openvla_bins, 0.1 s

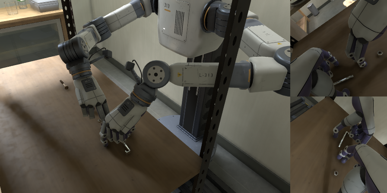R -148 68 722, -1 83 56, 55 47 -69, 90, tips 16 -12 121, 24 94 124, 7 92 125, -10 39 63, -21 39 58. L -77 117 652, -8 77 64, 81 -32 49, 38, tips 15 -13 123, 15 -89 125, 6 -44 73, -10 -40 64, -22 -40 57. Camera 1279, 1 -83 -56

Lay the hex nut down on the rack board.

128 128 128 128 128 128 207 128 129 129 128 128 128 128 128 128 128 128 129 128 128 128 128 128 128 128 128 128 147 128 129 128 128 128 128 128 128 128 128 128 128 128 128 128
